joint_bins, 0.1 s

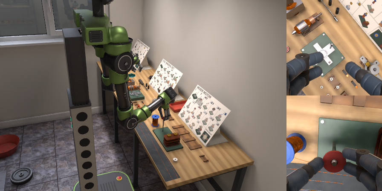R joints -18 2 106 40 -96 104, 452 -16 138, 7 1 -100, 19 -98 1, 26, tips 0 -23 145, 12 20 147, -12 20 146. L joints 52 8 122 46 -103 98, 437 545 284, 32 27 -91, 73 -68 5, 32, tips 0 25 145, 12 -24 147, -12 -24 147. Torso joints 699. Base. Camera -198 -1322 1074, 31 83 -47, 94 -34 3

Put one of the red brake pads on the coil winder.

128 127 121 128 134 123 22 128 128 128 128 128 128 128 128 128 128 128 128 128 128 128 63 128 128 128 128 128 128 128 128 128 128 128 128 128
